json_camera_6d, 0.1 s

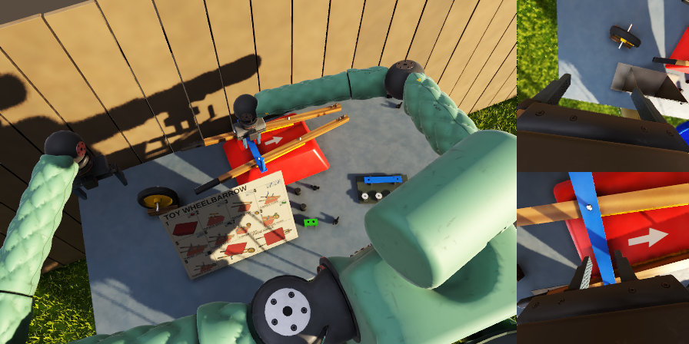R -26 -113 1391, 7 50 86, 93 -35 12, 42. L -450 47 1052, 8 50 86, 93 -34 11, 110. Base. Camera 1303, -8 -50 -87
{"right": {"position": [-0.026, -0.113, 1.391], "rotation": [-0.358, -0.796, 0.488, 0.931, -0.345, 0.119], "gripper": 0.042}, "left": {"position": [-0.450, 0.047, 1.052], "rotation": [-0.348, -0.799, 0.491, 0.934, -0.338, 0.112], "gripper": 0.110}, "base": [0.000, 0.000, 0.000]}

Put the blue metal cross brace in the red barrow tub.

{"right": {"position": [-0.012, -0.124, 1.365], "rotation": [-0.300, -0.815, 0.495, 0.951, -0.297, 0.088], "gripper": 0.042}, "left": {"position": [-0.450, 0.047, 1.052], "rotation": [-0.348, -0.799, 0.490, 0.935, -0.338, 0.113], "gripper": 0.110}, "base": [0.000, 0.000, 0.000]}
